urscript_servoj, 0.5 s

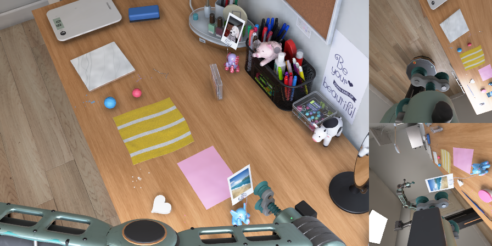R joints 135 86 11 36 46 -112 -68, 342 -723 953, 60 79 -16, -9 -12 -99, 40. L joints 144 -15 39 67 42 -72 -1, 556 -31 1125, 0 0 -100, 0 -100 0, 40. Torso joints 604. Camera -65 -769 1707, 55 25 -79, 33 -94 -7
servoj([2.3577, 1.4970, 0.1851, 0.6348, 0.7943, -1.9509, -1.1879]) # right
rq_move(0) # right
servoj([2.5196, -0.2600, 0.6756, 1.1621, 0.7298, -1.2643, -0.0137]) # left
rq_move(0) # left
set_torso([0.604])

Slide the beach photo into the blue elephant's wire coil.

servoj([2.3530, 1.5032, 0.1948, 0.6270, 0.7671, -1.9533, -1.1602]) # right
